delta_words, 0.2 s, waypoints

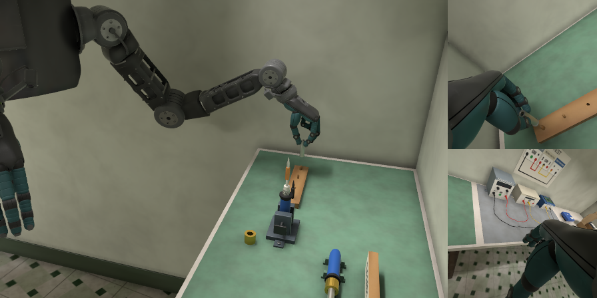R -308 347 529, 0 100 0, 53 0 -85, 96, tips 15 -12 123, 21 106 124, 4 106 125, -13 107 122. L 239 520 1136, 0 100 0, -97 0 25, 5, tips 15 -36 124, 24 -56 125, 6 -56 125, -10 -42 57. Base. Camera 633, 0 43 90, 100 0 0

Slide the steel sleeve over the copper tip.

R right 0 L up 50 tipaway 0 close 5t500493498i499504499m500504498r500499499 B500500500
